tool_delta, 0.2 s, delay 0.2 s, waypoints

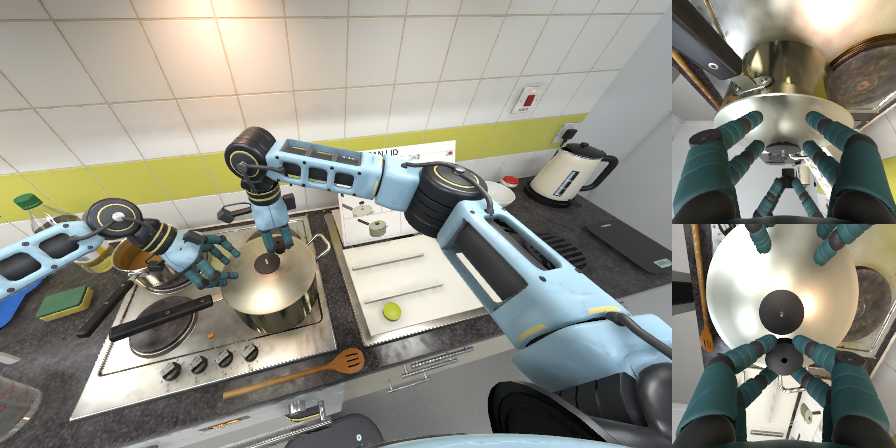R -132 397 336, 1 100 0, -39 0 92, 14, tips 20 -14 130, 19 16 130, -19 15 130, -19 -14 130. L -252 443 299, 56 82 13, -22 0 97, 44, tips 19 30 131, 19 -30 131, -19 -30 131, -19 30 131. Base. Camera 616, 0 71 71, 100 0 0

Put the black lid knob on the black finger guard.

R538497508499500416486t498523488i502465479m502467479r502531481 L500500500500500500501t500500500i500499500m500501500r500500500 B500500500
